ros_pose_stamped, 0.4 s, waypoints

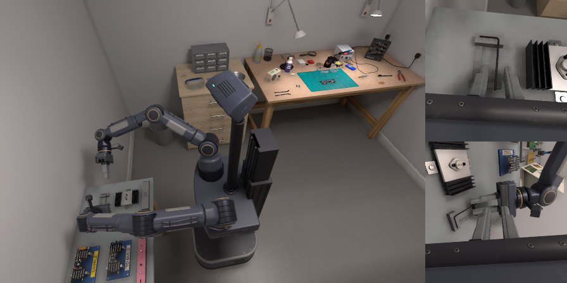R 624 -118 153, 0 87 -50, -1 50 87, 16. L 668 -26 26, 1 -71 -71, -100 -1 0, 24. Base. Camera 179 595 1150, -11 -65 -75, -98 18 0
right_pose: {position: {x: 0.6244, y: -0.1184, z: 0.1530}, orientation: {x: 0.003, y: -0.865, z: -0.502, w: 0.000}}
right_gripper: {position: 0.0159}
left_pose: {position: {x: 0.6683, y: -0.0260, z: 0.0261}, orientation: {x: 0.655, y: -0.652, z: 0.272, w: 0.268}}
left_gripper: {position: 0.0238}
base: {forward: 0.0000, left: 0.0000, turn_left: 0.000}

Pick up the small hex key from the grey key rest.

left_pose: {position: {x: 0.6685, y: -0.0328, z: 0.0208}, orientation: {x: 0.654, y: -0.652, z: 0.272, w: 0.268}}
left_gripper: {position: 0.0000}
base: {forward: -0.0001, left: -0.0001, turn_left: 0.000}
